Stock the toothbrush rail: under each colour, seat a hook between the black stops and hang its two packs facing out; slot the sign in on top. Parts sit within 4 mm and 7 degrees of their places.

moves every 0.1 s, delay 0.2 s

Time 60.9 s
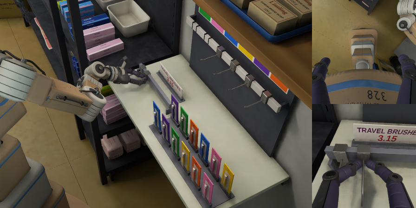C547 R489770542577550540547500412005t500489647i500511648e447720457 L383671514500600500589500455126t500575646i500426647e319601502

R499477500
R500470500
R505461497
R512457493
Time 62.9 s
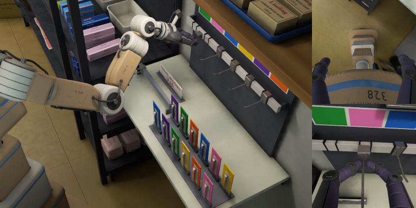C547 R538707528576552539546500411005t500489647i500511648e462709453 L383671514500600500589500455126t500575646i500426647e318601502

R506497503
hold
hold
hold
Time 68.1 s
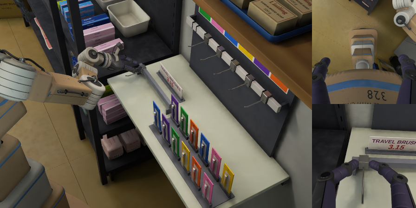C547 R482761552577550540546499411019t500482646i500517646e445716466 L383671514500600500589500455126t500575646i500426647e318601502

hold
R499501499
R500505499
R500509500
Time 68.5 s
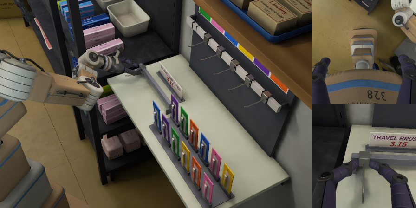C547 R482764552576550540547500411019t500482646i500517646e443716466 L383671514500600500589500455126t500575646i500426647e319601502

R501511500501500500500e486505504
R501509500e487505504
R501506499e492502503
R500502500e497500503
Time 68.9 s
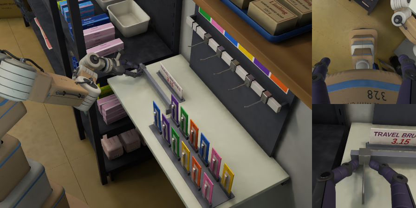C547 R483768552576550540546500411019t500482646i500517646e440718467 L383671514500600500589500455126t500575646i500426647e318601502

hold
hold
Rt500503501i500496500
hold
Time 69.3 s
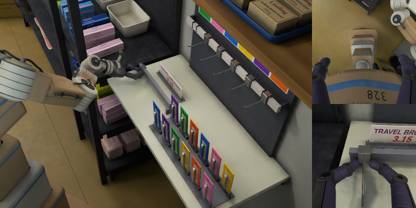C547 R484770552577550541546501411017t500483645i500517646e439718467 L383671514500600500589500455126t500575646i500426647e319601502

Rt500503501i500495500
Rt500504500i500495500
Rt500505500i500495500
Rt500505500i500495500
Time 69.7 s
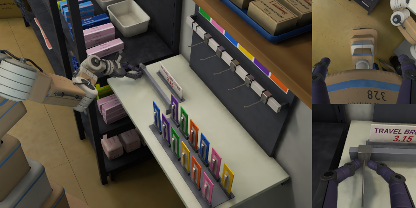C547 R484770552576550540547500411010t500487646i500513646e439718467 L383671514500600500589500455126t500575646i500426647e319601502

Rt500501499i500498499
Rt500508496i500487494
Rt500516491i500476487
Rt500521488i500469481
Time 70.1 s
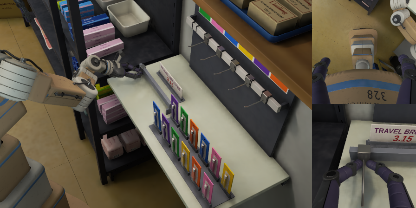C547 R484770552576550540547500411006t500489646i500512647e439718467 L383671514500600500589500455126t500575646i500426647e319601502

Ri500469482
hold
hold
R499491499t500521489
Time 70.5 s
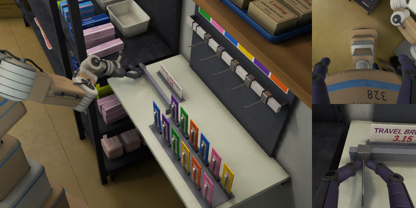C547 R484770552576550540547500411006t500489646i500511647e439718467 L383671514500600500589500455126t500575646i500426647e319601502

R499484499
R499475499
R500468499500500499500
R507460497
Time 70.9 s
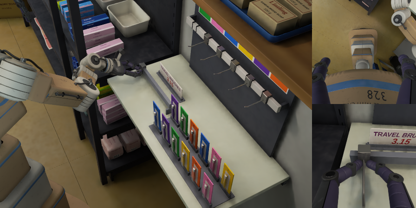C547 R484766552576550540547500412006t500489646i500512647e440718466 L383671514500600500589500455126t500575646i500426647e319601502

R514452495e526485494
R523450492e529484491
R528453491e525487489
R531453490499501501500e521489489
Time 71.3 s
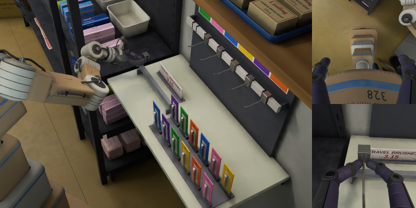C547 R488749551577550541547500412006t500489646i500512647e449714464 L383671514500600500589500455126t500575646i500426647e319601502

R531453490
R531452490
R531453490
R531455491
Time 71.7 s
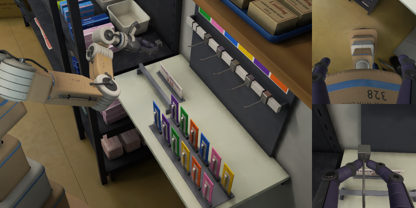C547 R502730547576551540546500411006t500489646i500512647e458709459 L383671514500600500589500455126t500575646i500426647e318601502

R534455492500500500500
R535464498
R537472504
R536481509
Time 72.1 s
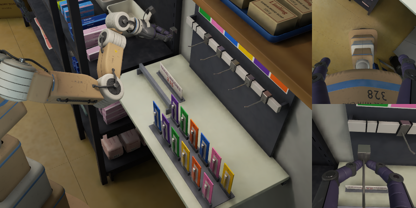C547 R516712543576552539546500411006t500489646i500512647e461706458 L383671514500600500589500455126t500575646i500426647e318601502

R534488513
R525494512
R515497508
R506498504
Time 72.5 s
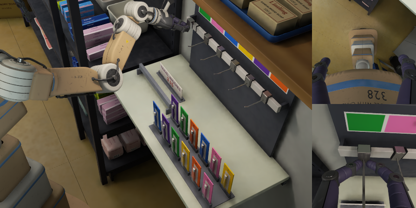C547 R532706548576552539546500411006t500489646i500512647e460700466 L383671514500600500589500455126t500575646i500426647e318601502

hold
hold
hold
R500498500499501500500
R502498501498503500500
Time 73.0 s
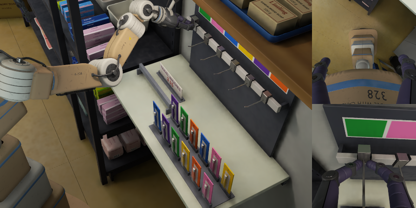C547 R534706550576552539546500411006t500489646i500512647e460697469 L383671514500600500589500455126t500575646i500426647e318601502

R502500501
R501501500
R500504499
R499505499
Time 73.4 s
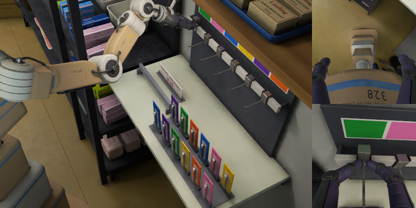C547 R536706550577552536544498410006t500489646i500512647e460694471 L383671514500600500589500455126t500575646i500426647e318601502

R498508499
R498510499
R498509499
R498506499500500500500
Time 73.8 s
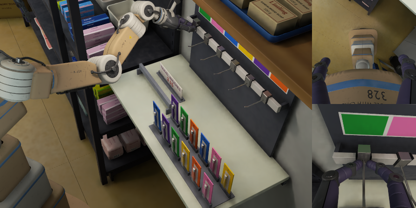C547 R536709550577552536544498410006t500489646i500512647e459695471 L383671514500600500589500455126t500575646i500426647e318601502

R498503499
hold
hold
hold
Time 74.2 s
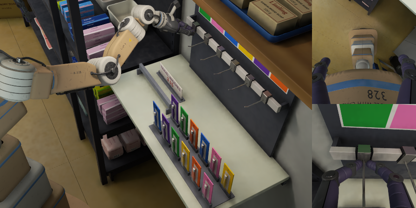C547 R536713550577553536544498410006t500489646i500512647e459697471 L383671514500600500589500455126t500575646i500426647e318601502

hold
hold
R497498498
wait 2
Ri500469482
Rt500514492i500477487
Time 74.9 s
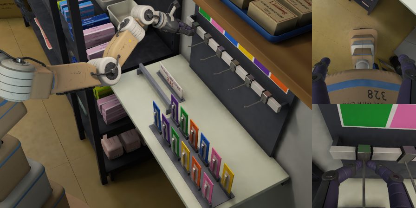C547 R536713550577553537544498410006t500489646i500512647e459697470 L383671514500600500589500455126t500575646i500426647e318601502

Rt500503497i500492495
Rt500494500i500504499
Rt500493501i500506500
R497498499t500493501i500507501
Rt500497501
Ri500502500
hold
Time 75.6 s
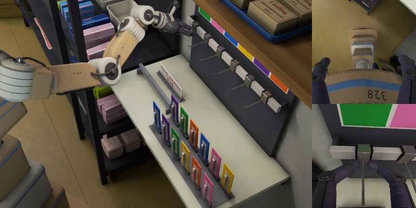C547 R536713550577553536544498410016t500483646i500516646e459697470 L383671514500600500589500455126t500575646i500426647e318601502

Ri500499500
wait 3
Re493499508
Re486500514
Re482499517
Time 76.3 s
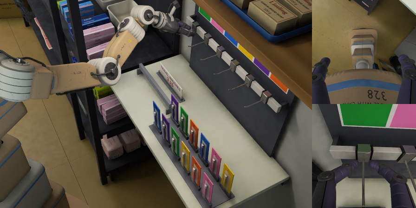C547 R536713550577553537544498410018t500482646i500517647e458697471 L383671514500600500589500455126t500575646i500426647e318601502

Re482497518
Re483494518
Re483492518
Re484489518
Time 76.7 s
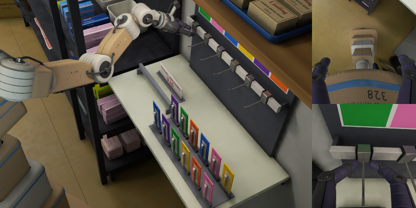C547 R536713550576553537544499410018t500482646i500517647e452698476 L383671514500600500589500455126t500575646i500426647e318601502

Re485487517
Re486485516
Re488484515
R496495498t500495500i500505500e490487511
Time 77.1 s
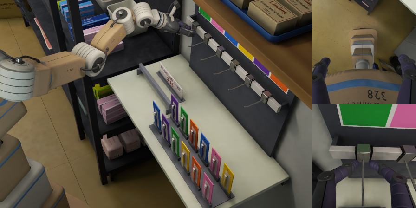C547 R536713550577553537544499410018t500482646i500517647e446695483 L383671514500600500589500455126t500575646i500426647e318601502

R493490496
R488485490
R482481482
R476483473
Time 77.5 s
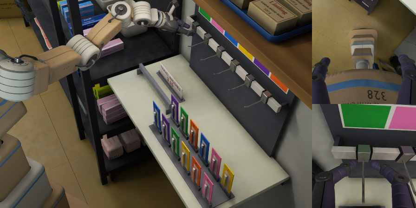C547 R534711549577553537544498410026t500478646i500520647e441691487 L383671514500600500589500455126t500575646i500426647e318601502

R471491463
R469500457
R470505454500500499500
R472510455501500497500
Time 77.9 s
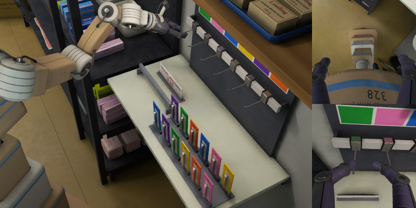C547 R524707537577552537544499410028t500477646i500521647e435700486 L383671514500600500589500455126t500575646i500426647e318601502

R474516456502500495500
R476521456503500494500
R476525456504500493500e471545449
R477525457504500493500e470543438
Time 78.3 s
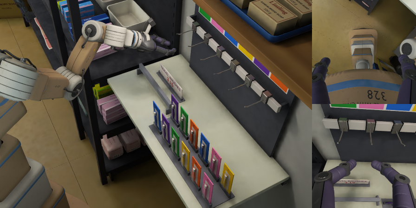C547 R514712519579547539545499411028t500477646i500522647e426715477 L383671514500600500589500455126t500575646i500426647e318601502

R478525457504500493500e470537428
R478524457504500492500e472529418
R477524458504499492500
R476525459504499492500
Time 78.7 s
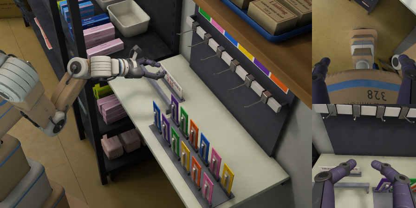C547 R505723500583538541544499410028t500477646i500522647e413733452 L383671514500600500589500455126t500575646i500426647e319601502

R476526458504499492500
R478526461504498493500
R480530463504498493500
R486535470504499494500
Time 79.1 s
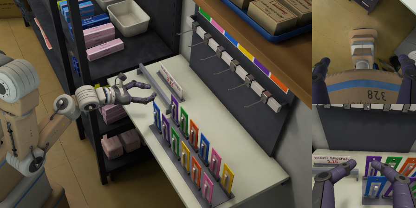C547 R496734483586526543545499411028t500477646i500522647e402737416 L383671514500600500589500455126t500575646i500426647e319601502

R494537481503499496500
R500532491
R502523498500500499500
R502511500
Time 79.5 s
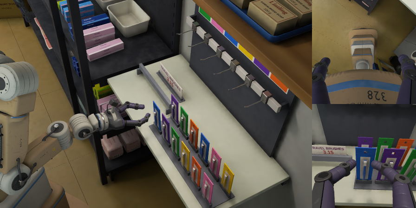C547 R492748473587518546547500411028t500477646i500522647e396730397 L383671514500600500589500455126t500575646i500426647e319601502

hold
hold
hold
hold
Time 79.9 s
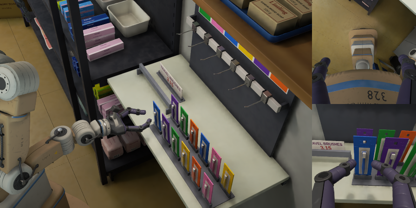C547 R493753473587518546546500411028t500477646i500522647e397731397 L383671514500600500589500455126t500575646i500426647e319601502

R499499500
R500499500
R503501502
R507503504
R510504505
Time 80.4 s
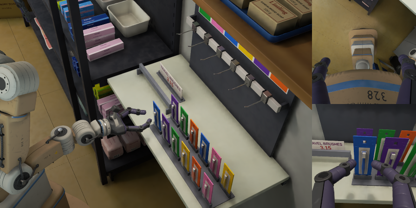C547 R493753473587518545546500411028t500477646i500522647e397731398 L383671514500600500589500455126t500575646i500426647e319601502

R511503506
R510501505
R507499504
R503499502
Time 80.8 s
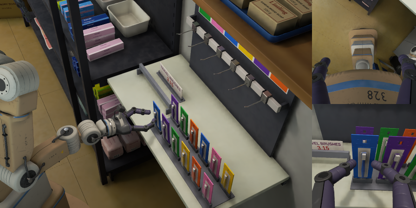C547 R498756475587518545546500411028t500477646i500522647e401732400 L383671514500600500589500455126t500575646i500426647e319601502

hold
hold
Rt500506500i500495500
hold
Rt500506500i500495500
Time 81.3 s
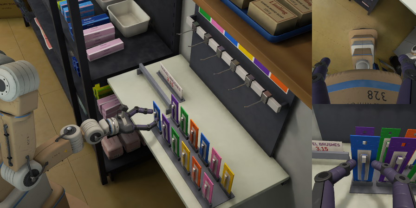C547 R499756476587518545546500411028t500477646i500522647e403733401 L383671514500600500589500455126t500575646i500426647e319601502

Rt500506500i500495500
Rt500506500i500495500
Rt500503499i500496499
Rt500503498i500494497
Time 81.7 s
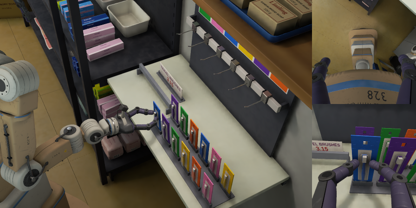C547 R499756476587518545546500411017t500484647i500517647e403733401 L383671514500600500589500455126t500575646i500426647e319601502

hold
hold
hold
hold
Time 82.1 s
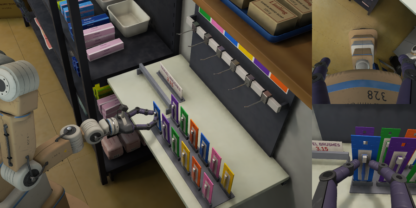C547 R499756476587518545546500411015t500484646i500516647e403733401 L383671514500600500589500455126t500575646i500426647e319601502

R499492500
R499485500
R499476500
R501469501e505499497
R504460502e510500499
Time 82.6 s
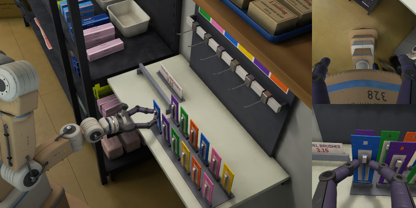C547 R499753476587518546546500411015t500484646i500516646e403733401 L383671514500600500589500455126t500575646i500426647e319601502

R507452504e513502503
R508448504e516504509
R509447505e520505514
R513449510e527507523
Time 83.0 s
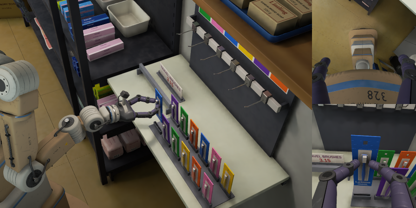C547 R501738477587518546546500411015t500484646i500516646e406733401 L383671514500600500589500455126t500575646i500426647e319601502

R519454515501501500500e534507533
R528468523500501500500
R535482529500501501500
R537497530499501501500
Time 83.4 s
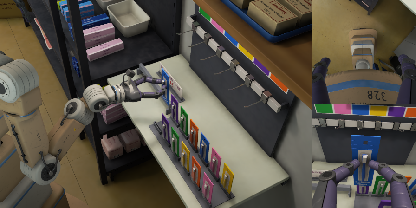C547 R509716482587518545546500411015t500484646i500516646e421736414 L383671514500600500589500455126t500575646i500426647e319601502

R535508529499501501500
R528516524
R522521519
R513518511
